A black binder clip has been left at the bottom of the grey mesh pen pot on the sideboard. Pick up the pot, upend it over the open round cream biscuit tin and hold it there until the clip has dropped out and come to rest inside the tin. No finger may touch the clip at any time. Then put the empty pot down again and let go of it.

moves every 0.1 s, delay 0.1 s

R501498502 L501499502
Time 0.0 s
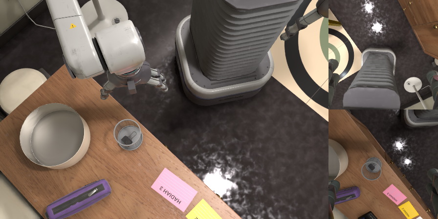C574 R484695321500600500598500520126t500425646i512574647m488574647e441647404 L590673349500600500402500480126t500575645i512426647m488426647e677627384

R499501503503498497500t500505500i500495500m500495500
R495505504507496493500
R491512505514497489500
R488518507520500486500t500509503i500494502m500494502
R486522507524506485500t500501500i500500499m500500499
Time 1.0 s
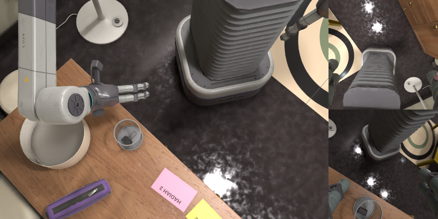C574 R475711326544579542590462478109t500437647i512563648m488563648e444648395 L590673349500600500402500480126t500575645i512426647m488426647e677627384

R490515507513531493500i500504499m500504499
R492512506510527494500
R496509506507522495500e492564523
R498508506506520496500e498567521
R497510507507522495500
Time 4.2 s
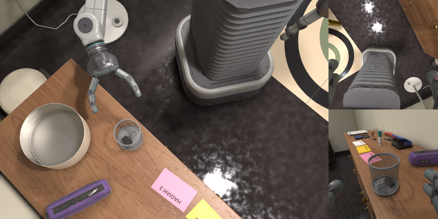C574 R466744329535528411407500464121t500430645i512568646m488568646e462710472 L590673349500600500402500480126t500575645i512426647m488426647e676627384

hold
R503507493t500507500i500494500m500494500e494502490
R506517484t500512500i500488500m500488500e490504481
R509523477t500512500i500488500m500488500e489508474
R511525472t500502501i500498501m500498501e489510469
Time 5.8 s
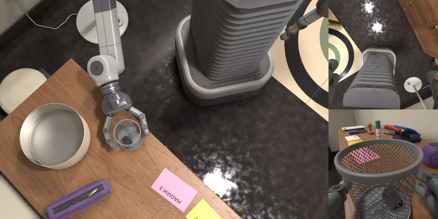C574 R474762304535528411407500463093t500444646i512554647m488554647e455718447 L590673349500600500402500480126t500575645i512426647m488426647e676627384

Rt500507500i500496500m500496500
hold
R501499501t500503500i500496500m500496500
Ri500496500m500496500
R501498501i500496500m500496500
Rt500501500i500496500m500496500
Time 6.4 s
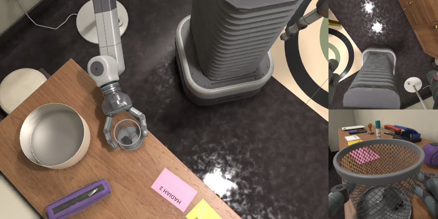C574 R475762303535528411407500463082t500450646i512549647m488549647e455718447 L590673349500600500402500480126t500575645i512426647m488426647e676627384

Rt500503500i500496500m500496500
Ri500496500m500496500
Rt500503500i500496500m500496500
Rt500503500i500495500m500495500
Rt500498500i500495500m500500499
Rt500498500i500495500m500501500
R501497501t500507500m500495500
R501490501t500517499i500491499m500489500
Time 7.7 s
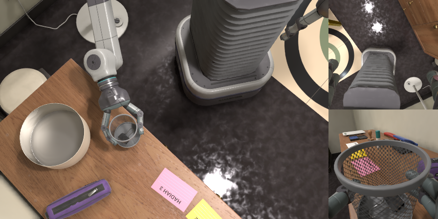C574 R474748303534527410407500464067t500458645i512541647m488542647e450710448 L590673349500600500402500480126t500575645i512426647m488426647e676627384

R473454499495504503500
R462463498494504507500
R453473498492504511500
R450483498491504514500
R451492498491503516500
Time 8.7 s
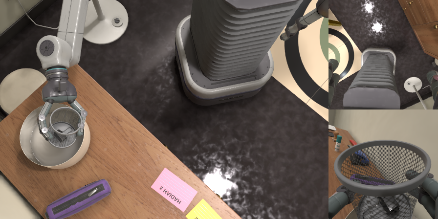C574 R431728300515514402414453480067t500458645i512541647m488542647e449709449 L590673349500600500402500480126t500575645i512426647m488426647e677627384

R461500499496501517500
R466499499497500514500
R472499499498500511500
R479498499499500508500
R490498501499500504500
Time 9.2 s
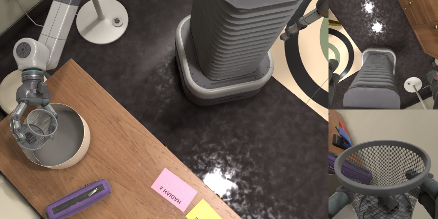C574 R413729299512512401429432483067t500458645i512541647m488542647e449712442 L590673349500600500402500480126t500575645i512426647m488426647e677627384

hold
hold
hold
R501498501499499511500
R501498501498497522500
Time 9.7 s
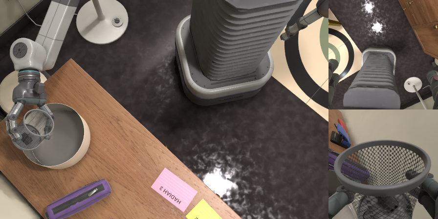C574 R411729299511512401432429484067t500458645i512541647m488542647e449712441 L590673349500600500402500480126t500575645i512426647m488426647e677627384

R501498501496496531500
R501498501495495538500
R501498501495495543500
R500497501494495544500
R501498502494494545500
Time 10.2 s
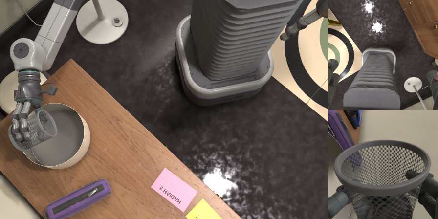C574 R411729299511512401490401486067t500458645i512541647m488542647e452716439 L590673349500600500402500480126t500575645i512426647m488426647e677627384

R501497502494494547500
R501497502494494546500e510513491
R501498501494494546500
R501498501494494546500
R501497501495495544500
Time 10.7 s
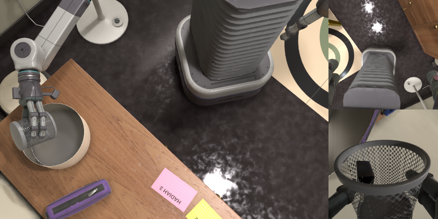C574 R411729299512512401568427499067t500458645i512541647m488542647e457723436 L590673349500600500402500480126t500575645i512426647m488426647e677627384

R501498501495496541500
R501497501495496534500
R501498502497496527500
R501498502498497519500
R500497501499499510500
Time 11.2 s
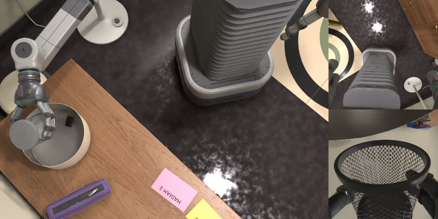C574 R411729299512513401598481509067t500458645i512541647m488542647e460726433 L590673349500600500402500480126t500575645i512426647m488426647e677627384

hold
R501497501
hold
hold
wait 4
R506497502501501490500
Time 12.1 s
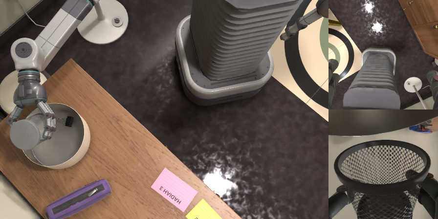C574 R411729299511513401599486510067t500458645i512541647m488542647e460727433 L590673349500600500402500480126t500575645i512426647m488426647e677627384

R513497502502502479500
R519496503504504467500
R524495503506505459500
R528495503507505454500e495492516
R529495504507504452500
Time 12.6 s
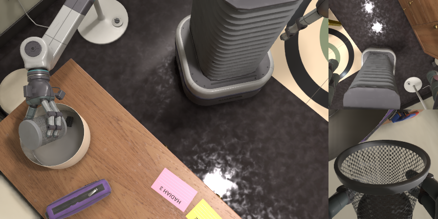C574 R419728300512513402578438501067t500458645i512541647m488542647e459725439 L590673349500600500402500480126t500575645i512426647m488426647e677627384

R531496504508504450500
R532495503510504450500
R534495503511504450500
R535494504511505451500
R538495504513505451500
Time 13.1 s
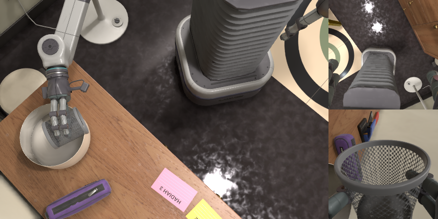C574 R436727301517516403499401483067t500458645i512541647m488542647e454716448 L590673349500600500402500480126t500575645i512426647m488426647e677627384

R539496504514504452500
R542498504515504452500
R545502504516505453500
R551511504518505454500
R550522505518505457500
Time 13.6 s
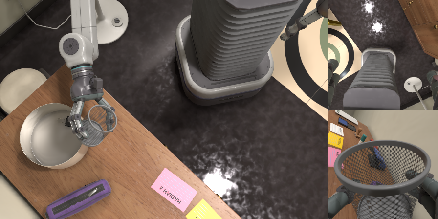C574 R458728302526523406424446465067t500458645i512541647m488542647e446701451 L590673349500600500402500480126t500575645i512426647m488426647e676627384

R542537504517504464500
R529548503514503474500
R516551502509501486500
R506545502504500495500
R501535502
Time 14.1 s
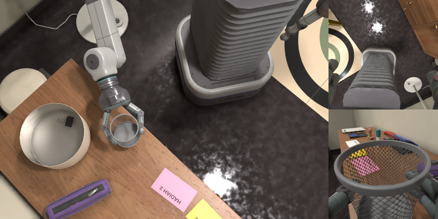C574 R475751303534530411407497463067t500458645i512541647m488542647e446705447 L590673349500600500402500480126t500575645i512426647m488426647e676627384

R501525502
R501515502e508514497
R501507501e505509498
R500502501e501503498
hold
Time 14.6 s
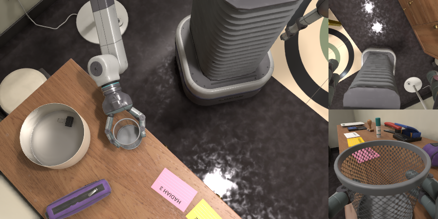C574 R475761303534531411407498463067t500458645i512541647m488542647e451713446 L590673349500600500402500480126t500575645i512426647m488426647e677627384

hold
R500500501t500514498i500486498m500485498
Rt500505500i500495500m500495500
Rt500499500i500501500m500501500
Rt500499500
Rt500499500i500502500m500502500
Rt500498500i500502500m500502500
Rt500494500i500506500m500506500
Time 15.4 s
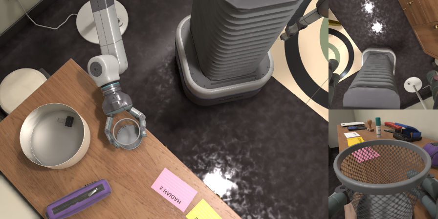C574 R475762303535531411407498463071t500455645i512543647m488544647e451713445 L590673349500600500402500480126t500575645i512426647m488426647e676628384

R500498502t500488500i500511500m500511500
R498496507t500485500i500515500m500515500
R496495513t500483500i500517499m500517499
R493491523t500483500i500518499m500517499
R489486530t500487501i500516500m500514500
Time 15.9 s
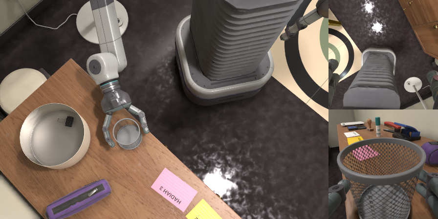C574 R474762306534531411407498463102t500440645i512558647m488560647e451712448 L590673349500600500402500480126t500575645i512426647m488426647e676628384

R486481536m500509500
R486476538t500495500i500504500
R488475532
R491477524t500499499
R494482516
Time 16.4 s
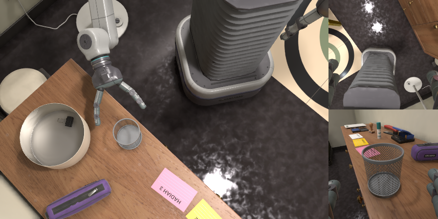C574 R467752323534531411407498463126t500425646i512574647m488574647e450700464 L590673349500600500402500480126t500575645i512426647m488426647e676628384

R497488511
R499493506
hold
hold
hold
